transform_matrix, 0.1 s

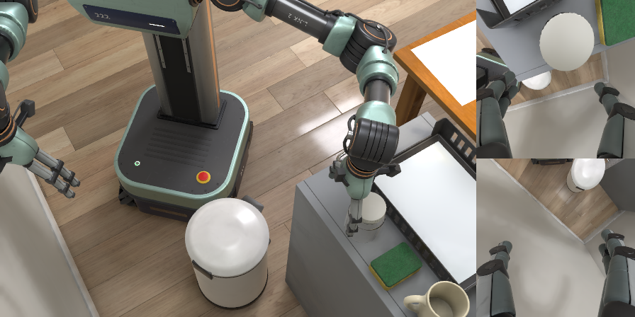R 614 13 1040, 0 0 -100, 0 100 0, 126, tips 0 -75 146, 12 74 147, -12 74 147. L 433 562 847, 1 -9 -100, 94 34 -2, 116, tips 0 67 146, 12 -66 147, -12 -65 147. Camera 972 512 1890, -49 -16 -86, -25 97 -4
right matrix: -1.000 -0.001 -0.003 0.614 -0.001 1.000 -0.002 0.013 0.003 -0.002 -1.000 1.040; gripper: 0.126; thumb: 0.000 -0.075 0.146; index: 0.012 0.074 0.147; middle: -0.012 0.074 0.147
left matrix: -0.343 0.939 0.014 0.433 0.935 0.343 -0.086 0.562 -0.086 -0.016 -0.996 0.847; gripper: 0.116; thumb: 0.000 0.067 0.146; index: 0.012 -0.066 0.147; middle: -0.012 -0.065 0.147

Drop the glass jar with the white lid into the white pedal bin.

right matrix: -1.000 -0.001 -0.001 0.614 -0.001 1.000 -0.001 0.013 0.001 -0.001 -1.000 1.040
left matrix: -0.398 0.917 0.036 0.431 0.912 0.400 -0.088 0.600 -0.095 -0.002 -0.995 0.864; gripper: 0.115; thumb: 0.000 0.067 0.145; middle: -0.012 -0.066 0.147
